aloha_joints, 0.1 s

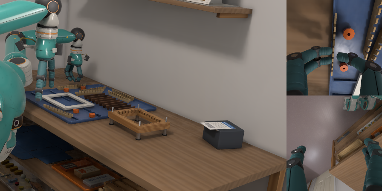R joints 67 143 2 108 -31 109 122, 292 -329 270, 0 0 -100, 0 100 0, 126, tips 0 -75 146, 12 74 147, -12 74 147. L joints 126 137 -93 88 -78 97 -70, 283 670 42, -1 0 -100, 66 -76 0, 9, tips 0 14 129, 12 -12 130, -12 -12 130. Torso joints 305. Base. Camera 496 -1645 637, 6 96 -26, 99 -3 11
[2.192, 2.383, -1.616, 1.544, -1.370, 1.689, -1.219, 0.07, 0.000, 0.014, 0.129, 0.012, -0.012, 0.130, -0.012, -0.012, 0.130, 1.171, 2.491, 0.036, 1.880, -0.548, 1.896, 2.124, 1.00, 0.000, -0.075, 0.146, 0.012, 0.074, 0.147, -0.012, 0.074, 0.147, 0.305, 0.000, 0.000, 0.000]

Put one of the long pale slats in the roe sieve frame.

[2.185, 2.387, -1.662, 1.553, -1.367, 1.638, -1.234, 0.07, 0.000, 0.014, 0.129, 0.012, -0.012, 0.130, -0.012, -0.012, 0.131, 1.171, 2.491, 0.036, 1.880, -0.548, 1.896, 2.124, 1.00, 0.000, -0.075, 0.146, 0.012, 0.074, 0.147, -0.012, 0.074, 0.147, 0.305, 0.000, 0.000, 0.000]
